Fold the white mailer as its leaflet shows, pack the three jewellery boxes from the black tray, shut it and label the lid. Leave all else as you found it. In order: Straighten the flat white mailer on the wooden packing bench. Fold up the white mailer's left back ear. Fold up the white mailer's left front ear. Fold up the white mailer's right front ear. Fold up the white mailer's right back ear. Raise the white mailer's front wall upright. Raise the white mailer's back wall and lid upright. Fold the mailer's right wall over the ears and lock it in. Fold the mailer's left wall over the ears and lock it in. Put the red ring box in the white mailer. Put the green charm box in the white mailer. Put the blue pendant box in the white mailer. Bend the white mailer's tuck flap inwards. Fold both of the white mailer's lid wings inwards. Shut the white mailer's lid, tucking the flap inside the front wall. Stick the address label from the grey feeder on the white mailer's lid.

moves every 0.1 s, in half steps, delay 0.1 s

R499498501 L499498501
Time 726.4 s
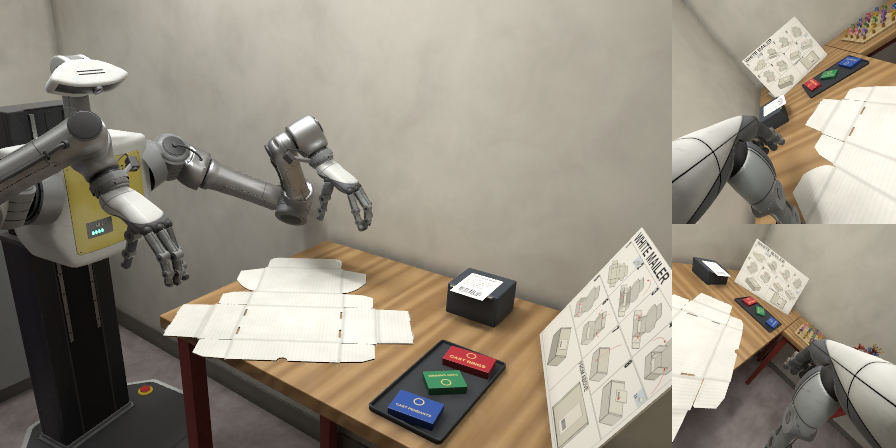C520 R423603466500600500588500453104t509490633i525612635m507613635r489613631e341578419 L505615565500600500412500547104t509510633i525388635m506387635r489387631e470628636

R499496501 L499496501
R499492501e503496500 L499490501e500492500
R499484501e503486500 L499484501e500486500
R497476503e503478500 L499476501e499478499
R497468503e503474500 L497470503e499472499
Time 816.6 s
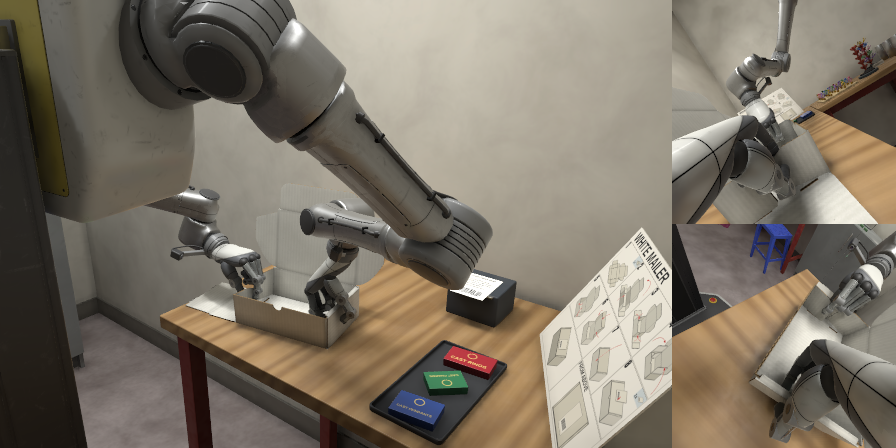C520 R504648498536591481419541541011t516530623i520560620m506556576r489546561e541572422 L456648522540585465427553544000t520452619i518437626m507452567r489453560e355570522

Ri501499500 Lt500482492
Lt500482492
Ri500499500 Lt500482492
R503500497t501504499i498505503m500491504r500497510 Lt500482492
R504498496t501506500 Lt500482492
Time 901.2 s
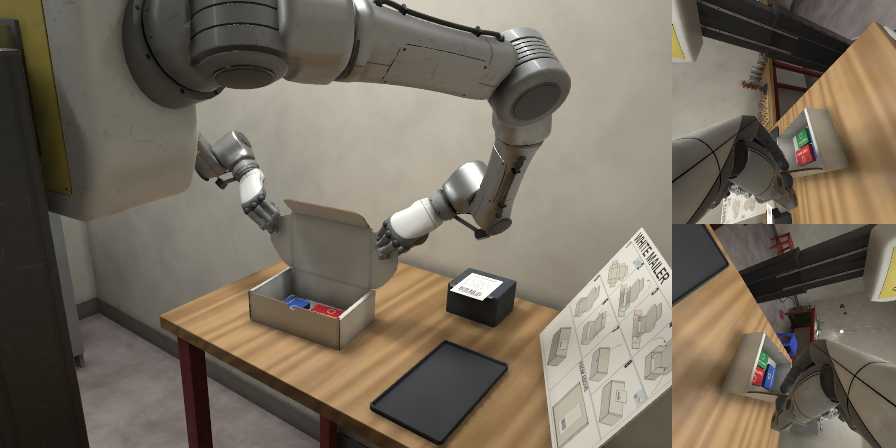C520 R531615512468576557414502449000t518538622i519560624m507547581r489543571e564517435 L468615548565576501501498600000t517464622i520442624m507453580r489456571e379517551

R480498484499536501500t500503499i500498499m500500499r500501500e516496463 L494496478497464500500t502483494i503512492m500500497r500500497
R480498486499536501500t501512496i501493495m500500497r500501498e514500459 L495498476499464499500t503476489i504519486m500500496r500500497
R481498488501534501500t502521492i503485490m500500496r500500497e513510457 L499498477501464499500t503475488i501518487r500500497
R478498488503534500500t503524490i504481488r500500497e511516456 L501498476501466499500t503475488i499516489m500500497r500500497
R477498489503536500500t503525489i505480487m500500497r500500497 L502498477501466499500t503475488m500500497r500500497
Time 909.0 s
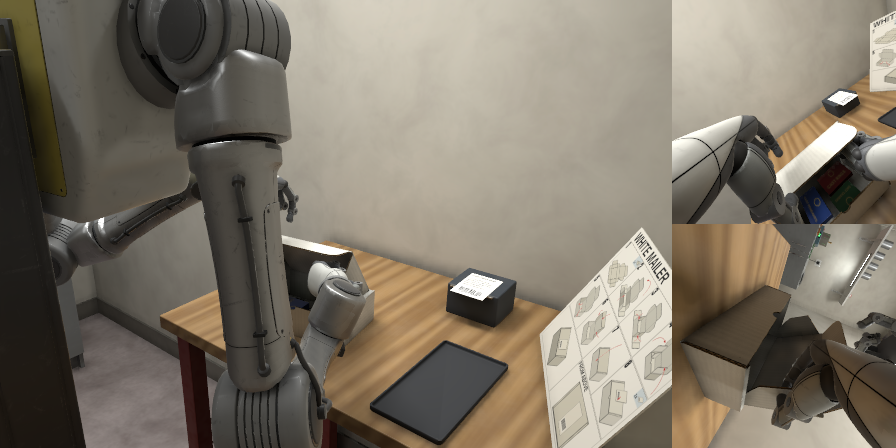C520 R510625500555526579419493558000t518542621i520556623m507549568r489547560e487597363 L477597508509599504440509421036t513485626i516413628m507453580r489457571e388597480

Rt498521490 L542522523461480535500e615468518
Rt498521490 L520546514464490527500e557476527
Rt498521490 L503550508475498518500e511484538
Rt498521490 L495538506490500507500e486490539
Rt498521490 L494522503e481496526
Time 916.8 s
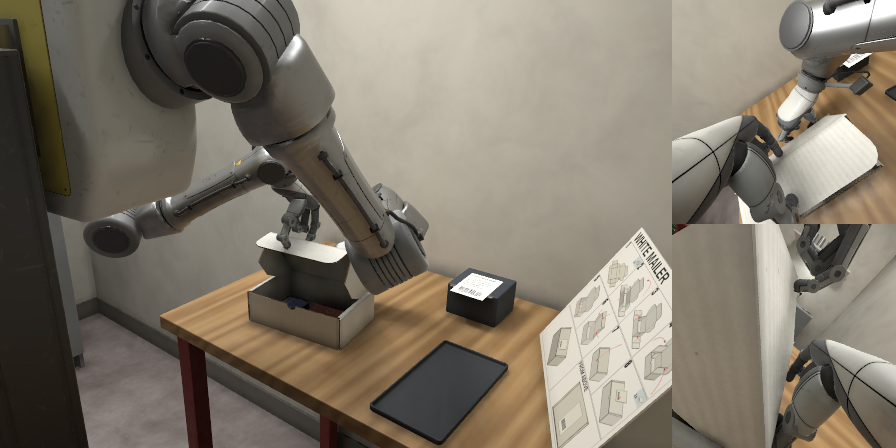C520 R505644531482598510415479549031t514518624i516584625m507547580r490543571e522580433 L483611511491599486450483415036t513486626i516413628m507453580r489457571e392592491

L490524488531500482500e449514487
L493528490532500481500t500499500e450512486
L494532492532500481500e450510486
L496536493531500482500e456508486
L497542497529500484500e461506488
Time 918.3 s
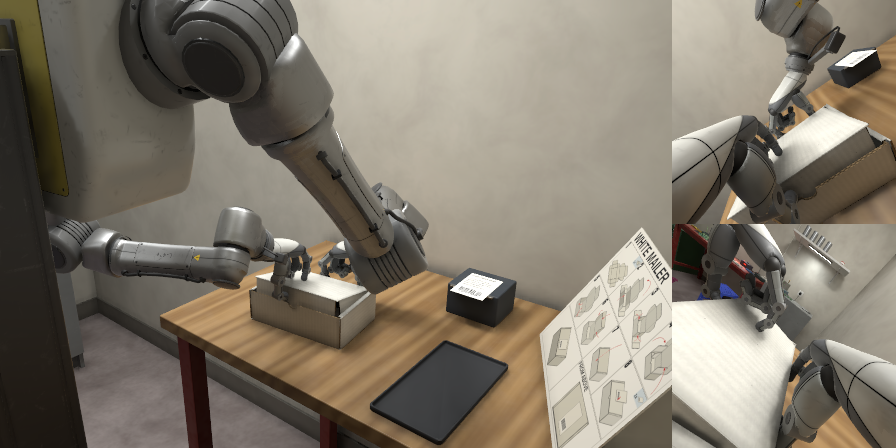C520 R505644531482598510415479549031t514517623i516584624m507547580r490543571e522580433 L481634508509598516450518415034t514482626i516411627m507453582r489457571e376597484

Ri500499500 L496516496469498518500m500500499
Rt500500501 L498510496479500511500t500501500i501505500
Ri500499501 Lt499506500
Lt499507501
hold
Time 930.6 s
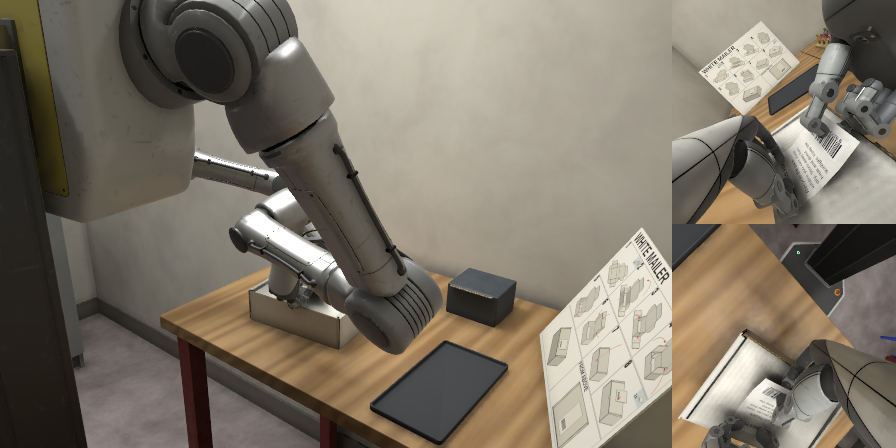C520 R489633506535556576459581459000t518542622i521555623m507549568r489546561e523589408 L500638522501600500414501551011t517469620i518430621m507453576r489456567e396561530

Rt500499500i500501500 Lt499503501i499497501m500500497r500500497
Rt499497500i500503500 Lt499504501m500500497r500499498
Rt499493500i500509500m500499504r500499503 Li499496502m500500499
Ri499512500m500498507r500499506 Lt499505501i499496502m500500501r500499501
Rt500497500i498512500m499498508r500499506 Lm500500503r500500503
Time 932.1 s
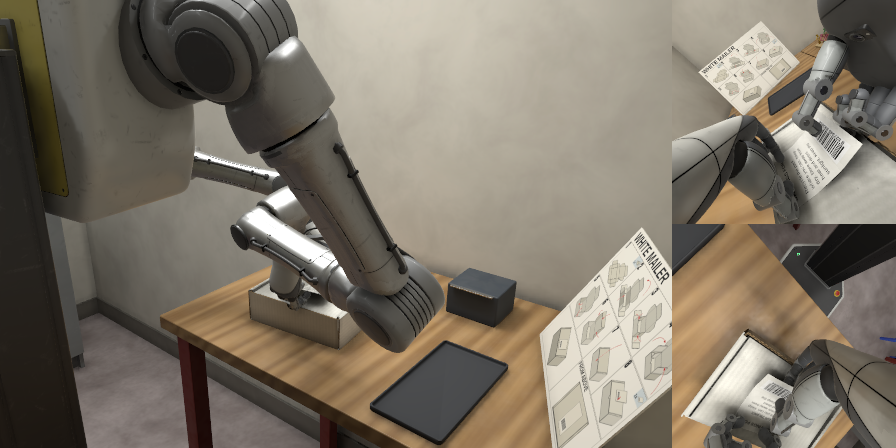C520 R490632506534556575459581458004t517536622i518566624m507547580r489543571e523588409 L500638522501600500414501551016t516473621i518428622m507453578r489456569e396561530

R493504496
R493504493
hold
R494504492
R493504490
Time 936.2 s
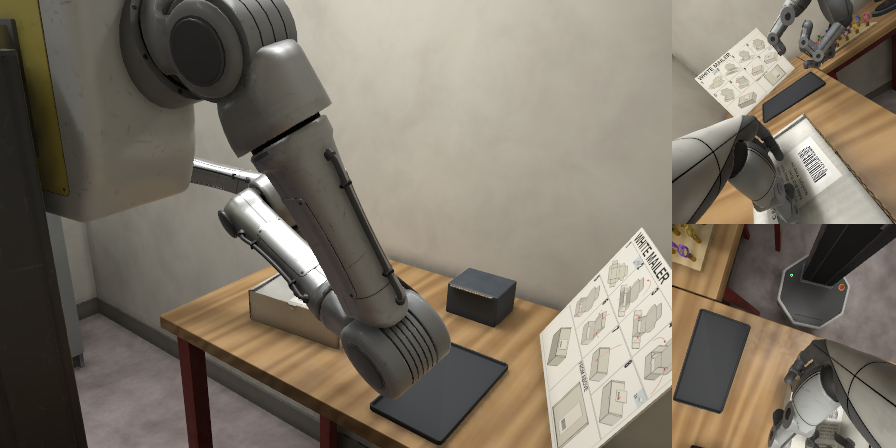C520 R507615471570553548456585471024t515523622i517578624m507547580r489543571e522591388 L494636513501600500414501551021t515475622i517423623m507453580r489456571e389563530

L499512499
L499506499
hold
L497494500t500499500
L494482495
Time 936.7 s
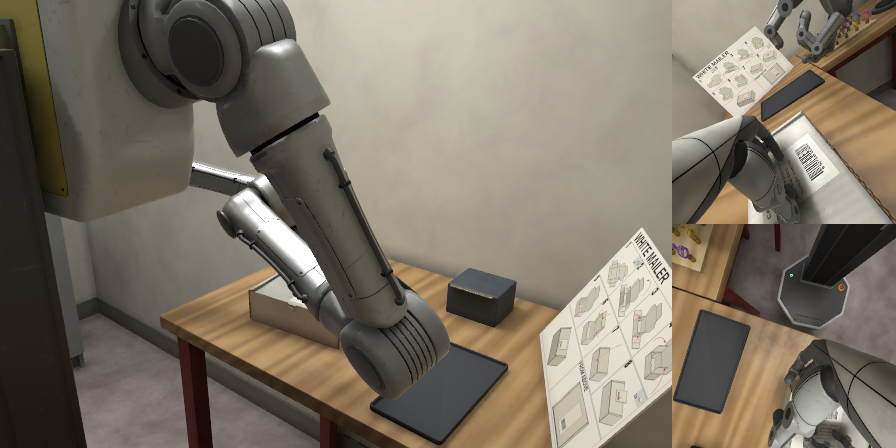C520 R507615471570553548456585471024t515523622i517578624m507547580r489543571e521591388 L494638513501600500414501551021t515476622i517424623m507453580r489456571e390564529

L479478464
L463484437
L470502453
L488518483
L500520497
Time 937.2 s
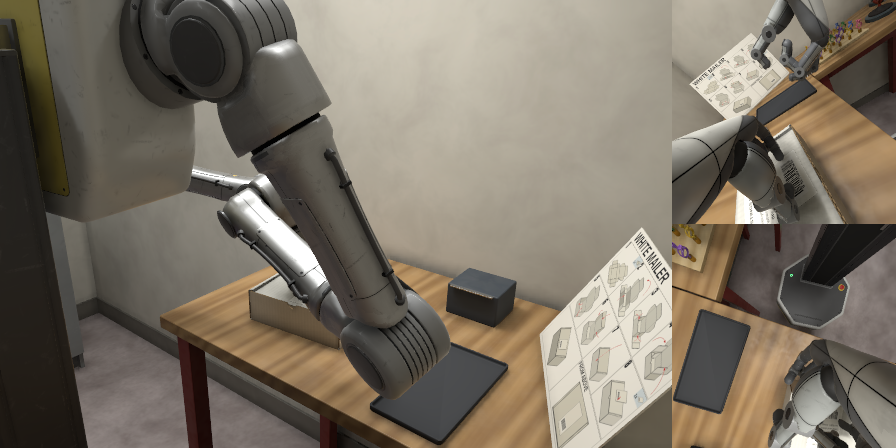C520 R507615471570553548456585471024t515523622i517578624m507547580r489543571e521591388 L489635505501600500414501551021t515475622i517423623m507453580r489456571e383567528

L500516500
R500500500
hold
L497490500
L496476502i500500501
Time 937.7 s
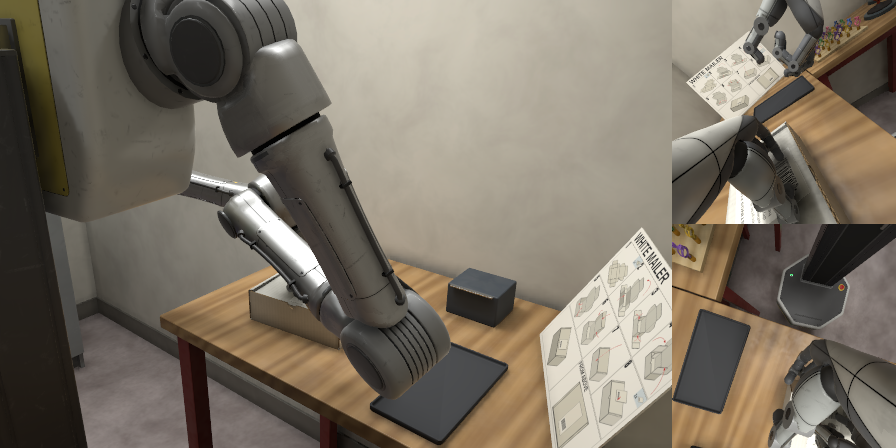C520 R507615471570553548456585471024t515523622i517578624m507547580r489543571e521591388 L489638504501600500414501551020t516475622i517423623m507453580r489456571e384568527

L493450510
L487432523
L476438540
L466452559
L463460569
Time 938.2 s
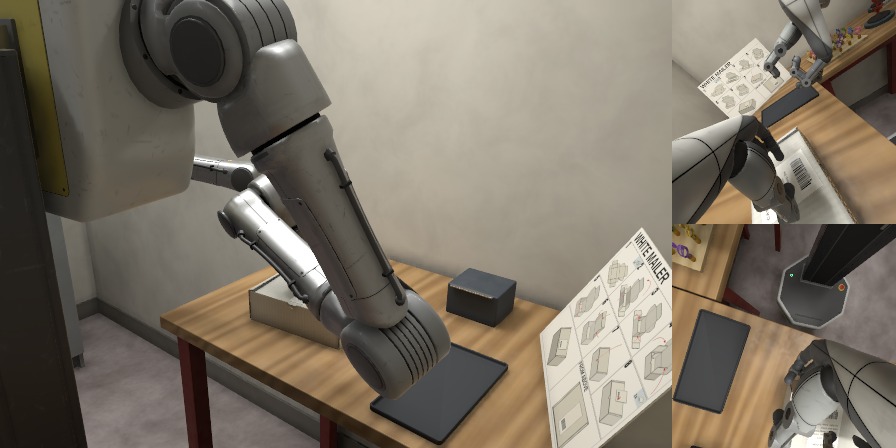C520 R507615471570553548456585471024t515523622i517578624m507547580r489543571e521591388 L485625512501600500414501551020t516475622i517423624m507453580r489456571e378558535

L461462571
L463460569
L462460566
L462462566
L464466562
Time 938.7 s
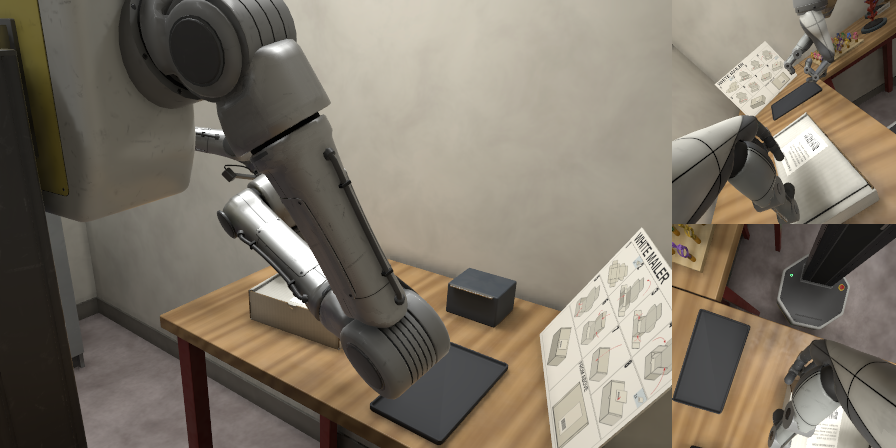C520 R507615471570553548456585471024t515523622i517578624m507547580r489543571e521591388 L476615530501600500414501551020t516475622i517423624m507453580r489456571e370548541

L479478537
L495490511
hold
L500498497
hold
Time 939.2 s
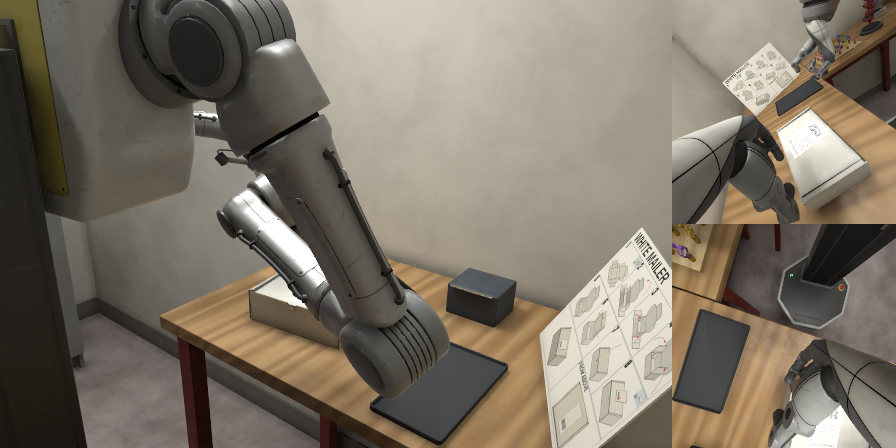C520 R507615471570553548456585471024t515523622i517578624m507547580r489543571e521591388 L471611539501600500414501551020t516475622i517423624m507453580r489456571e366543543

hold
hold
hold
hold
hold
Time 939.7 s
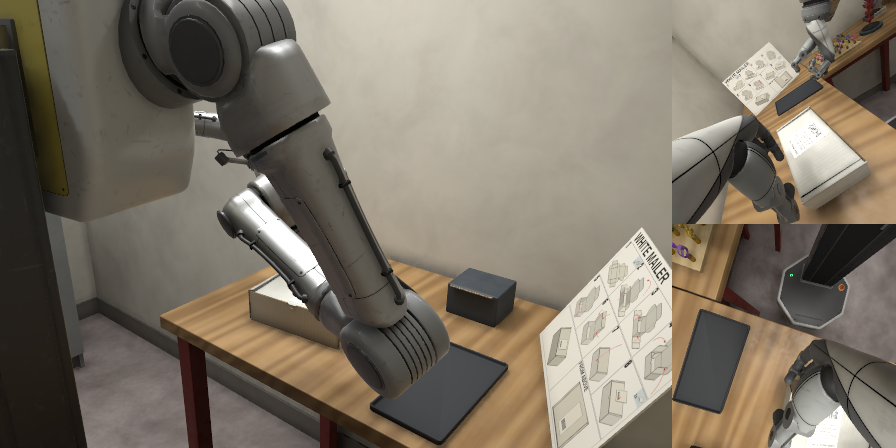C520 R507615471570553548456585471024t515523622i517578624m507547580r489543571e521591388 L471611539501600500414501551020t516475622i517423624m507453580r489456571e366543543

hold
hold
hold
hold
hold
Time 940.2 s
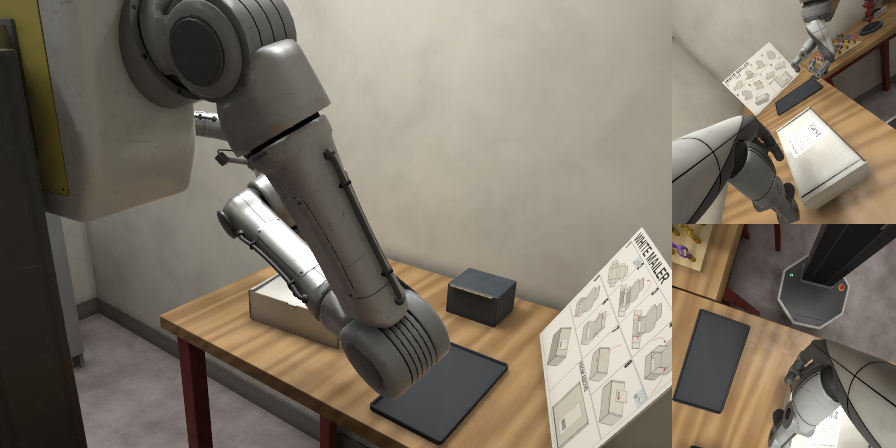C520 R507615471570553548456585471024t515523622i517578624m507547580r489543571e521591388 L471611539501600500414501551020t516475622i517423624m507453580r489456571e366543543

done
